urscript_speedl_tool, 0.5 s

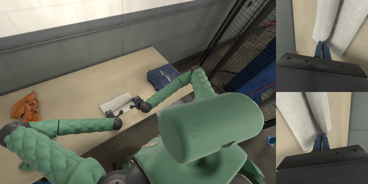R 43 979 585, -44 61 65, -34 -79 51, 4. L -166 978 446, -44 62 65, 34 79 -51, 4. Base. Camera 1828, 7 82 57, 100 -9 0

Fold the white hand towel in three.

speedl(in_tool([-0.001, -0.025, 0.000, -0.07, 0.00, 0.00]), a=5) # right
rq_move(240) # right
speedl(in_tool([0.001, 0.024, 0.000, 0.07, 0.00, 0.01]), a=5) # left
rq_move(241) # left
set_base([0.000, 0.000, 0.000])
